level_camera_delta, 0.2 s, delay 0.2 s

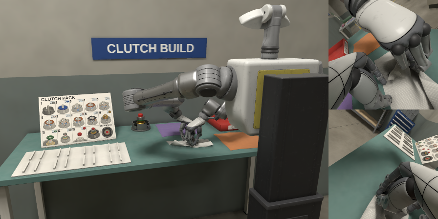R 164 541 1343, 0 100 0, -97 1 -24, 0, tips 18 44 133, 25 60 135, 6 59 135, -11 46 60. L 141 547 1434, 1 100 -7, -100 1 -7, 15, tips 14 -26 134, 17 -67 135, 7 -47 79, -11 -43 70. Base. Camera 564, 0 25 97, 100 0 0

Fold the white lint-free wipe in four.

R500500500t500506498i500497499m500496498r500499501 L501502499500500499486t501486497i500508498m500500494r500500496 B500500500
